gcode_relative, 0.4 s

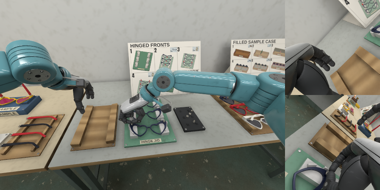R 522 -31 35, -1 6 -100, 18 98 5, 0, tips 18 37 106, 19 52 108, 7 45 63. L 593 130 113, -1 0 -100, -99 17 1, 71, tips 15 -4 124, 21 -90 126, 4 -90 126. Base. Camera 228 -18 393, 79 -16 -60, -20 -98 0

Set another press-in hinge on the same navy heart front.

T1 G91 G1 X0.0 Y0.2 Z5.4 A0.0 B0.0 C0.0 S3.6
T1 M100 (thumb) -0.2 -7.7 0.9
T1 M100 (index) -1.4 9.7 0.9
T1 M100 (middle) 0.0 -1.1 3.0
T2 G91 G1 X0.0 Y0.0 Z0.0 A0.0 B0.0 C0.0 S70.8
